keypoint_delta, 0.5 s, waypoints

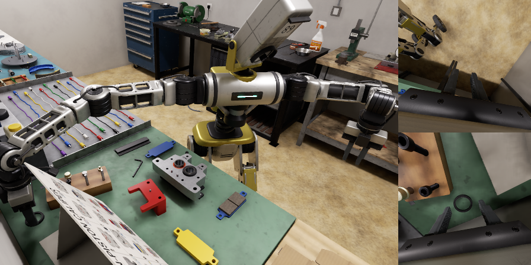R -447 627 475, 0 100 0, 54 0 -84, 64. L 548 517 657, 0 100 0, 83 0 -56, 28. Base. Camera 664, 3 56 83, 100 -6 0

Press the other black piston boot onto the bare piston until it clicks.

R496522503 L500500500500500500500500500 B500500500
